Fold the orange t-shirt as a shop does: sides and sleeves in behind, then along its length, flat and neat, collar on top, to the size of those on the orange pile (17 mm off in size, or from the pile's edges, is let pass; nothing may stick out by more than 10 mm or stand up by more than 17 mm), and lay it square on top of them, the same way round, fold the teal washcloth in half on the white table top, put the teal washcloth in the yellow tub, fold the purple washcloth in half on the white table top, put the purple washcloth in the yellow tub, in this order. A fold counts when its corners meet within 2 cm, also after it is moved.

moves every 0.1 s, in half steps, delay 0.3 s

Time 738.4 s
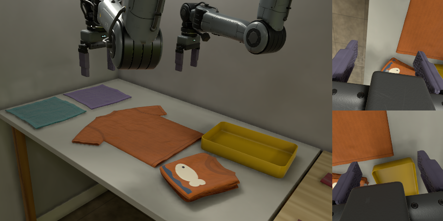C524 R523590556500600500564500577094e572541480 L448578487500600500564500577094e483536405

hold
B501501498
B503503492
B505505484
B508508476
B511511469
B513513462
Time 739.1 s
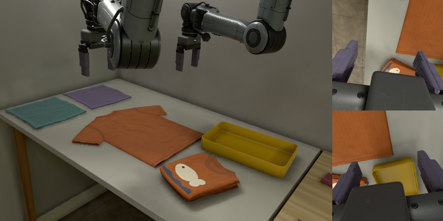C524 R524590556500600500565500576094e572541480 L448578489500600500565500576094e482536405

B516515455
B518517448
B520520442
B522521437
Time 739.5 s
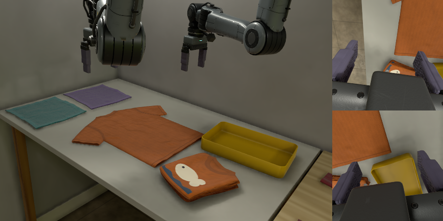C524 R531590557500600500572500569094e570541476 L448578498500600500573500569094e474536411

B524522433
B525523429
B527525425
B528526422
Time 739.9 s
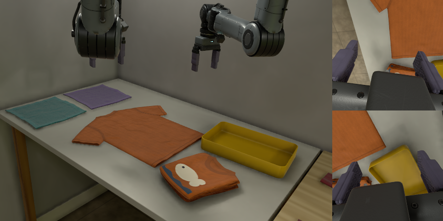C524 R545590556500600500585500552094e566541468 L452578516500600500585500552094e458536426

B528526420
B529526419
B529526419
B529526419
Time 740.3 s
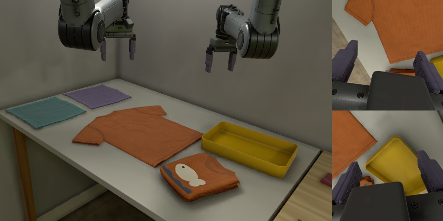C524 R560590552500600500595500530094e560541461 L460578535500600500595500530094e445536447

B528526420
B528526422
B527525425
B526524428
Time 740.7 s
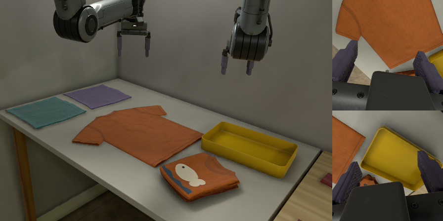C524 R575590544500600500600500506094e552541456 L474578552500600500600500506094e437536470

B524522432
B522521436
B520519441
B519517447
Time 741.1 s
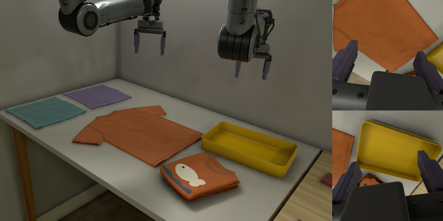C524 R585590535500600500599500486094e546541454 L487578563500600500599500486094e435536487

B516516454
B513514461
B511511468
B509508476
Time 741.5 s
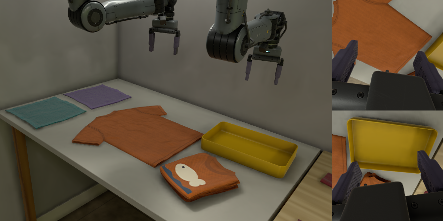C524 R592590525500600500595500469094e539541452 L501578570500600500595500468094e436536506

B506506483
B503503491
hold
hold
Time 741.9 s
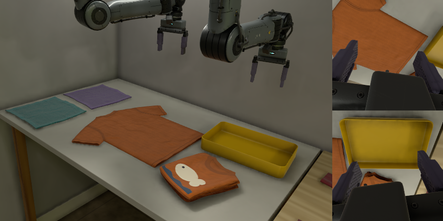C524 R595590520500600500592500460094e535541452 L508578573500600500592500460094e438536516

hold
hold
hold
hold
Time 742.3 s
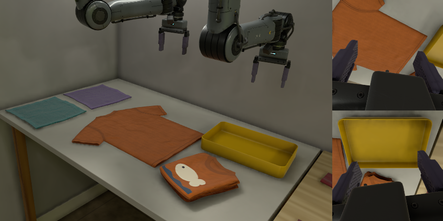C524 R595590519500600500591500459094e535541452 L509578573500600500591500459094e439536517

R500506500e500506500 L500506500e500506500
R500520500e500520500 L500520500e500520500
R500534500e500534500 L500534500e500534500
R500544500e500540500 L500544500e500540500
R500550500e500540500 L500550500e499542497
R500548500e498540499 L500548500e499540497
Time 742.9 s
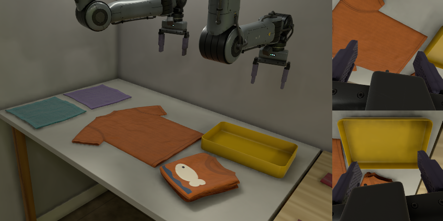C524 R595592519500600500591500459094e535543452 L509580573500600500591500459094e439538517

R500542500e500540500 L500542500e500540500
R500538500e500540500 L500538500e500540500
R500536500e500540500 L500538500e500540500
R500538500e500540500 L500538500e500540500
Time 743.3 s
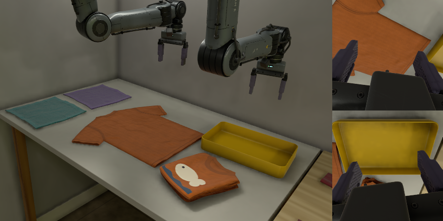C524 R595603519500600500591500459094e535552452 L509591573500600500591500459094e439547517

R500540500e500540500 L500538500e500540500
R500538500e500540500 L500538500e500540500
R500536500e500540500 L500536500e499540502
R500530500e500540500 L500530500e501540503
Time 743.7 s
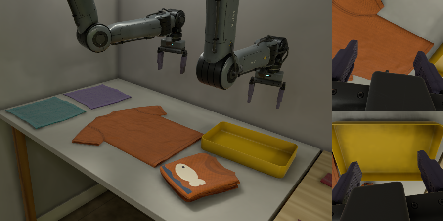C524 R595613519500600500591500459094e535563452 L509601573500600500591500459094e439558517

R500518500e500528500 L500518500e501528503
hold
hold
hold
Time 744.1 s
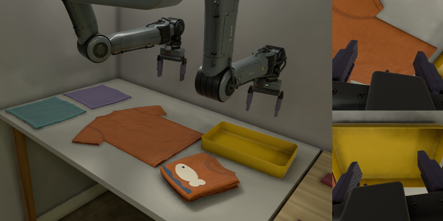C524 R595619519500600500591500459094e535570452 L509607573500600500591500459094e439565517

hold
L500500500
R497500501500498500500 L499502502500498500500
R494500504500496500500 L500504504500496500500
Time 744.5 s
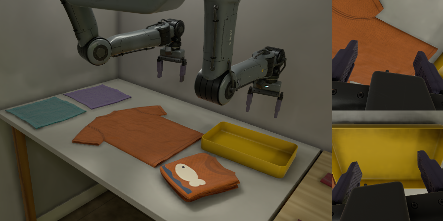C524 R595620519500600500591500459094e535571452 L509608573500600500591500459094e439566517

R486500506500490500495 L497512510500490500495
R475502510500484500500 L495518515500484500500
R465502511500476500488 L494524521500476500489
R458502517500470500500 L492530525500470500500
R454504519500468500482 L492532529500466500494
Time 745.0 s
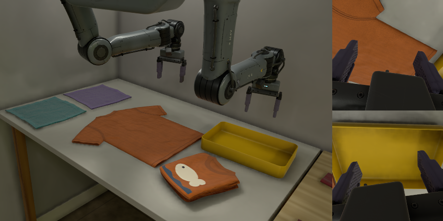C524 R593620520500600500594500465094e534571451 L508610575500600500593500464094e439566518

R452506518500466500500 L491534531500466500500
R451506517500464500493 L492536529500466500494
R450506519500464500500 L490536529502464501500
R450508519499466502494 L492534529502464501494
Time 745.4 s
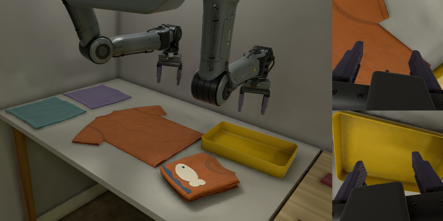C524 R585620523500600500599500484076e532571450 L507616580500600500599500484077e440565519

R452510518499466502500 L491536531501466498500
R452512518502464501493 L491536531501466498494
R451514517502466501500 L490534529500464500500
R449514517500466500494 L489534530500464500494
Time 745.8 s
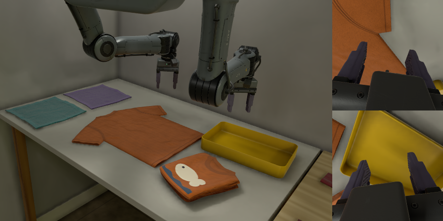C524 R573622528500600499599500514063e530571449 L504624587500600500599500514065e444563522

R451514517500466500500 L491534531502466501500
R452518518500464500495 L492536529502466501494
R452524518500464500500 L491536531500466500500
R452538518500466500495 L491534531500466500494
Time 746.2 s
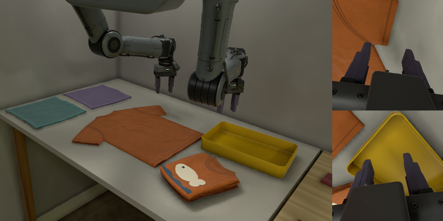C524 R562625532500600500592500540050e529571448 L502632594500600500592500540053e449560525

R452556518499468502500 L491534531500466500500
R457566514499468502497 L491532527500468500496
R464562513502474501500 L494524521502474501500
R473550509502482501500 L496518516502482501500
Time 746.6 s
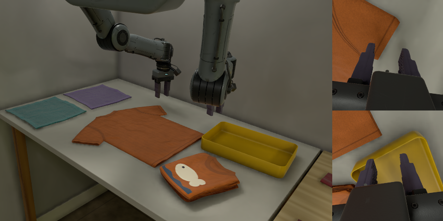C524 R551632536500600500578500563040e532571449 L500640601500600500578500563041e455555532

R484532505500488500500 L497512510500488500500
R492516503500492500500 L497506505
L499502502501498498500
hold
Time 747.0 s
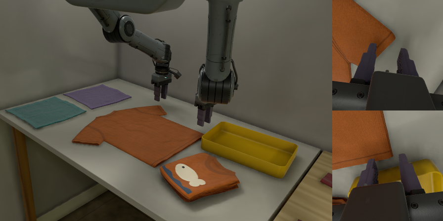C524 R544645538500600499565500576037e536571452 L499646605500600500565501576037e458550538

R500500500
hold
R502502501 L499502502
R502506501 L498508504499500502500
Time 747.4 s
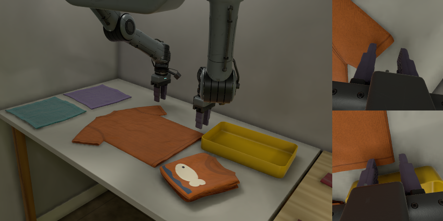C524 R543646538500600500563500577037e536571452 L499646605500600500564500577037e458550538

R504510502502502501500 L497510505
R505510503 L497510505
R503510499 L497510501
R500510500 L500512500
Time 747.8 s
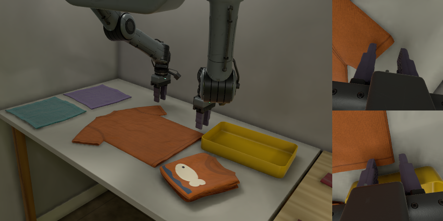C524 R543647539500600500564500577037e537571452 L499647606500600500564501577037e458548540

R500510500 L501510503
R502512501 L501510503
R502512501 L501512498
R500510500 L501512498
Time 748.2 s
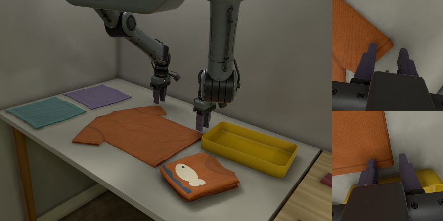C524 R544649539500600500564500577037e537571452 L498650606499600500564501577037e459546543

R498510499 L500510500
R500512500 L499508502e497490514
R500510500 L501510503e490494511
R501510498 L500510500e486496513
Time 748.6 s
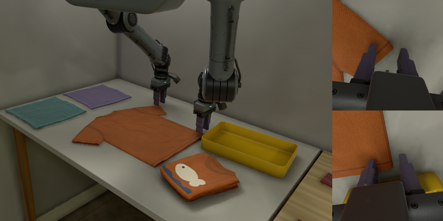C524 R544651539500600500564500577037e538571453 L498652606500600500564501577037e459543546

R500508500 L498506499e488498510
R500506500 L497504496e491500504
R500506500 Le495500502
R500506500 L499502497
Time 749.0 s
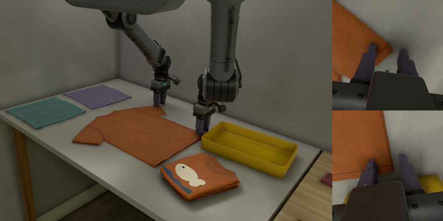C524 R544654539500600500564500577037e538571454 L498654606499600500564501577037e457541550

R500504500
hold
hold
hold
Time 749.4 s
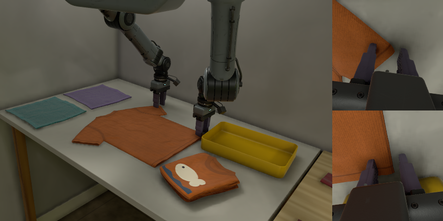C524 R544655539500600500564500577037e539571454 L498654606500600500564501577037e456542550

R500500500 Le482528486
L499498502e471550474
Re496516494 L498500499500498500500e473554473
Re495520493 Le478548477
Re495522493 Le480546481
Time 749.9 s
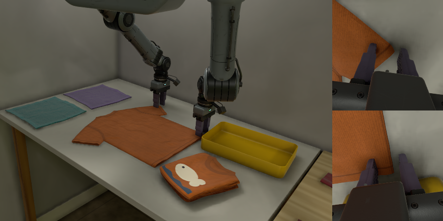C524 R544655539500600500564500577037e539571454 L498654606500600500564500577037e455544549

Re494522495 Le483540485
Re496518495 L501500498e488532487
R500502500 Le493522492
hold
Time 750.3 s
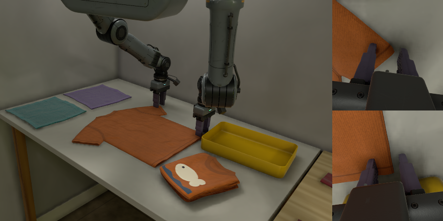C524 R544655539500600500564500577037e538575453 L498654606500600500563500578037e449555544

hold
L500502500
hold
hold
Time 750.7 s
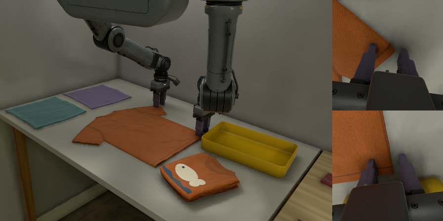C524 R544655539500600500564500577037e537578452 L498654606500600500563500577037e448560542

hold
L500504500500502500500
R501504498501498498500 L500510500
L502510501
R501506498498500499500 L502508501
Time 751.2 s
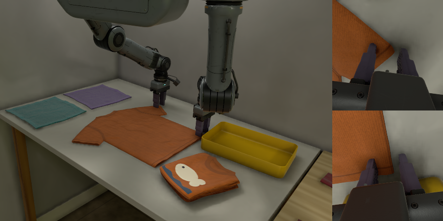C524 R544655539500600500564500577037e537578452 L498654606500600500563500578037e448560542

L499510497
L499508497
L497506496
hold
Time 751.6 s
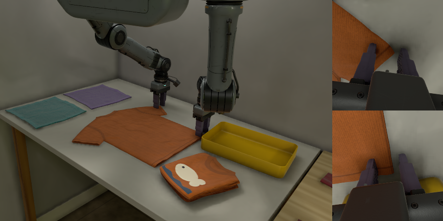C524 R544655539500600500564500577037e537578452 L498655606499600500564501577038e449558544

L499506497
hold
hold
hold
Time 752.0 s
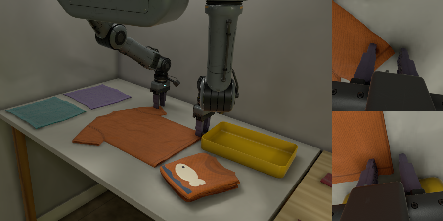C524 R544655539500600499564500577037e537578453 L498655606499600499564501577037e449558543

R501504498501500498494 L499506497501500498494
hold
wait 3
R501506498 L499506497
R501506498502500501494 L499506497500500500494
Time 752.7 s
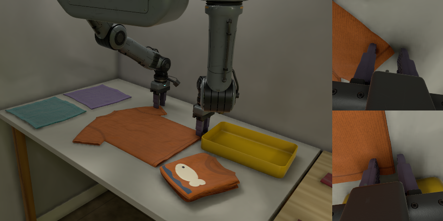C524 R544655539500600500564500577031e537578453 L498655606500600500564500577037e449559543

R500506496 L498506495
R498504495500500500494 L496506494503500499493
R497506492 L495506493
R495506493501500498495 L495506493500500500496
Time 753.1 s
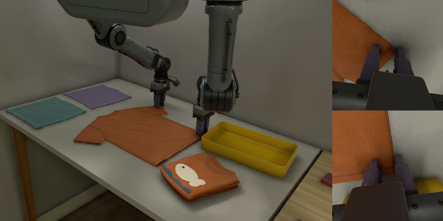C524 R544655539500600500564500577025e537578452 L498655606500600499564501577026e449559543

R494506490 L494508490
R496506491500500500495 L494508490500500500495
R494506490 L492508489
R496506491500500500497 L491508491500500500497
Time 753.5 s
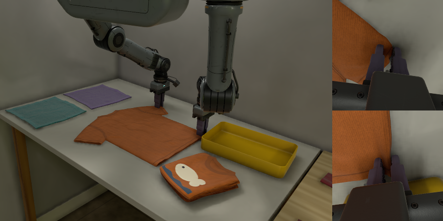C524 R543655538500600500564500577014e537578451 L498655606500600500564500577015e448560542

R494508490 L491508491
R494506490 L491508491500500500495
R494506490 L490508488
R494508490 L490510488
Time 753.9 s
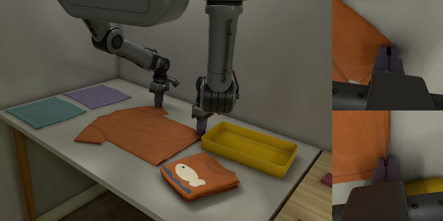C524 R543655537500600500564500577005e537578450 L497655605500600500564500577004e446562540

R496508491500500500490
R496506491 L493508492
hold
hold
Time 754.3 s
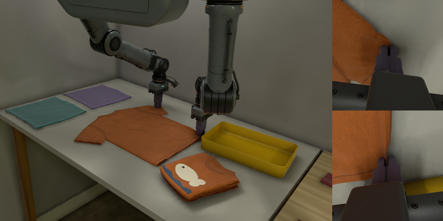C524 R542655537500600501564499577005e537578449 L496655604500600501564499577002e445563539

L495510493
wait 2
L494506490
R497504492 L490502488
R496500491 L488496485
R494496490 L487486482
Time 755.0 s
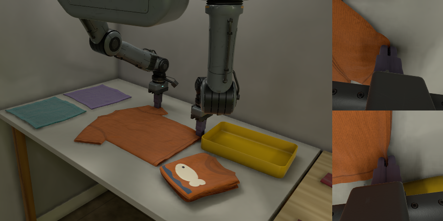C524 R542655536500600501564499577004e537578449 L496655604500600501564499577002e444564538

R493490492 L485474481
R493486492 L481468479
R493484492 L479466476
R494486490 L478464473
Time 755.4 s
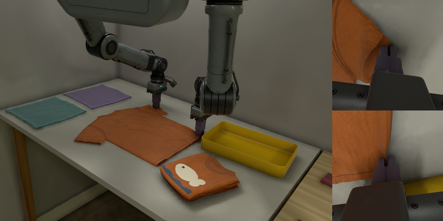C524 R541655535500600501564499577004e536578448 L494654601500600501564500577002e442567534

R494490490 L477466470
R491492491 L476468472
R491490491 L476470472
R491490491 L478470473
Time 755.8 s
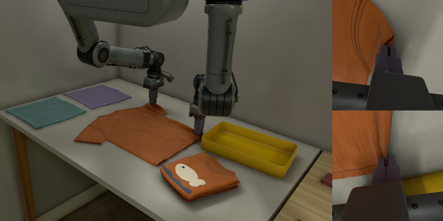C524 R539652533500600501564499577004e535578445 L490646596500600501564499577002e436572525

R494490490 L478468473
R494488490 L478466473
R493486492501500498500 L479468471501500498500
R491488491505500496500 L479470471504500497500
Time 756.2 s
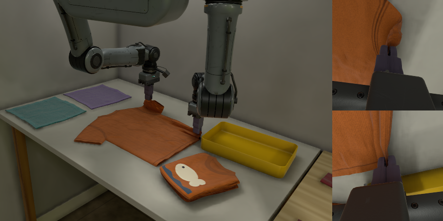C524 R537649531500600501564499577004e534578443 L484639590500600501564499577002e431575517

R492490489505500494500 L477470470505500494500
R492490489508500493500 L476474472508500493500
R493492492510500494500 L478480473508500493500
R491494491510500494500 L478486473508500493500
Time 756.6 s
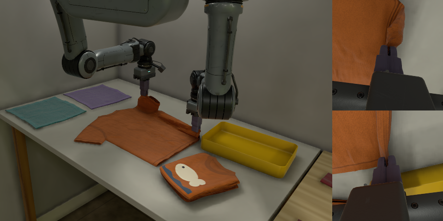C524 R536647529502600502564497577004e535578439 L479631583501600502564497577002e427577508

R491498491511500492500 L478498473511500492500
R492502489509500491500 L476508472511500492500
R491504491508500493500 L477516470508500493500
R491506491510500494500 L478522473508500493500
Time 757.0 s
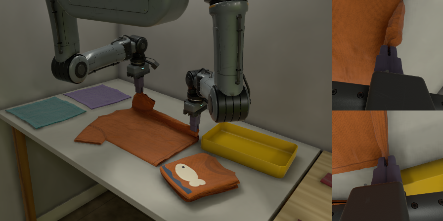C524 R534645527508599510563487576004e546576433 L474626577508599509564488576002e419578494

R491508491510498494500 L478526473509500491500
R494508490508498493500 L477528470509500491500e453490460
R491508491509500491500 L476530472511500492500e445488467
R490510493511500492500 L475530474511500492500
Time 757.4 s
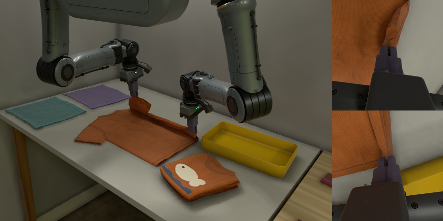C524 R532646525513598516563479575004e555574433 L469630571513598515563480575002e413578487

R493510492510500494500 L479532471509500491500
R493510487508500493500 L479532471509500491500
R489510490509500491500 L476532472510500494500
R491512491509500491500 L475532474510500494500
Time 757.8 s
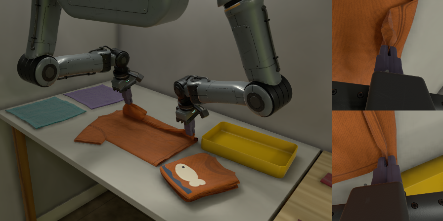C524 R530647523519595523561470574004e568570438 L464636565519596523561470573002e403575478

R494512490508500493500 L476532472509500491500
R493510487508500493500 L477532470509498491500e466478474
R492510489508500493500 L478532473508500493500
R493510492508500493500 L480528478508500493500
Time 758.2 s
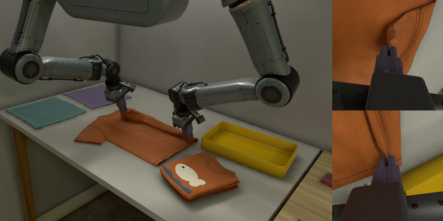C524 R528650521525592529559462571004e575566447 L459643559524592529559462571002e393571472

R496506494507500495500 L485522481507500495500
R496504494505500496500 L489516483506500496500
R497504496504500497500 L492512489
L494508495501500498500
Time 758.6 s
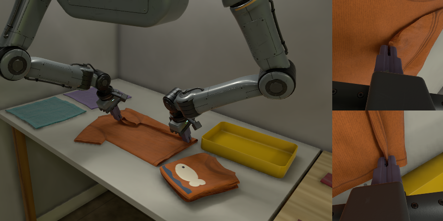C524 R527652518530589535557454569004e578564456 L454650553530589535556454568002e387566467

R500500500501500498500
hold
hold
hold
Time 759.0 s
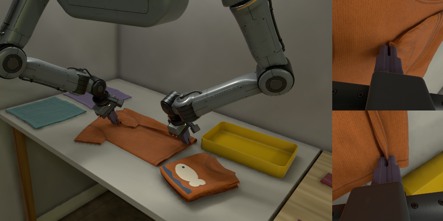C524 R526653517531587538556451567004e577564460 L452653550531587538556451567002e386565465

hold
R496500498495500504510 L498498499498500504510
R495498497492500507519 L497496496495500506520
R494494495490500511500 L496494494489500508500
R496492495487500512532 L495494493486500511528
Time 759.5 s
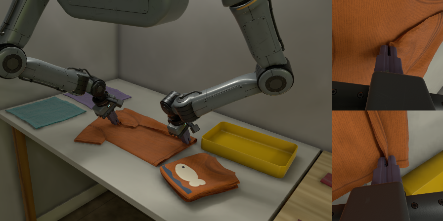C524 R526653517532587537555451567004e577564459 L452653550531587537556451567002e386565465

R493494492487500512500 L494494495485500512500
R494496490487500512500 L491496491487500512500
R491496487488500510500 L489496486488500510500
R487496482488500510500 L487496482488500510500
